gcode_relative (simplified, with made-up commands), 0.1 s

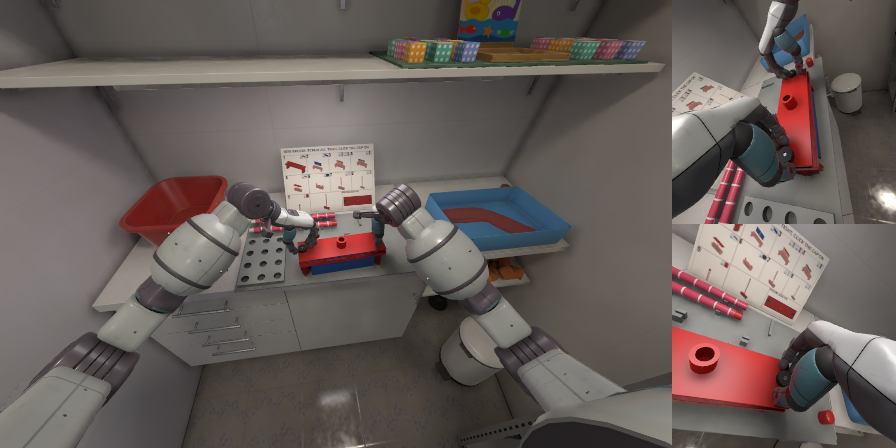R 645 -231 993, -1 -1 -100, 97 -24 -1, 35, tips 22 30 153, 30 86 155, 6 86 154. L 634 30 994, 0 0 -100, -44 90 1, 35, tips 22 -30 153, 30 -86 155, 6 -86 154. Base. Head -8 42. Camera 118 -11 1550, 73 -10 -67, -14 -99 0

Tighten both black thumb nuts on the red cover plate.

T1 G91 G1 X0.2 Y-0.4 Z-0.5 A0.5 B0.0 C9.1 S35.2
T2 G91 G1 X0.3 Y0.2 Z0.5 A-0.1 B-0.3 C11.2 S34.8
